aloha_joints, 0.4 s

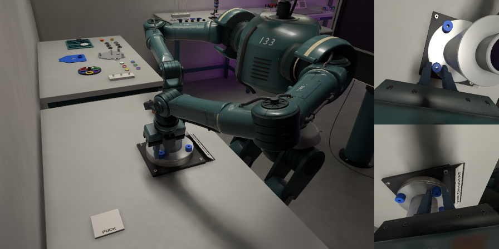R joints 87 39 -102 123 -97 63 -8, 348 -59 54, 0 29 -96, -100 -3 -1, 24. L joints 88 31 -101 102 -89 63 -18, 440 42 54, 1 -28 -96, -100 -4 0, 24. Torso joints 401. Base. Camera 676 739 593, -36 -78 -51, -91 40 2
[1.541, 0.544, -1.764, 1.781, -1.551, 1.097, -0.314, 0.22, 1.524, 0.687, -1.780, 2.146, -1.698, 1.100, -0.139, 0.22, 0.401, 0.000, 0.000, 0.000]

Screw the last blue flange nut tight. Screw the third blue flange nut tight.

[1.513, 0.493, -1.722, 1.650, -1.412, 1.211, -0.866, 0.00, 1.497, 0.683, -1.766, 2.227, -1.890, 1.148, 0.430, 0.00, 0.401, 0.000, 0.000, 0.000]
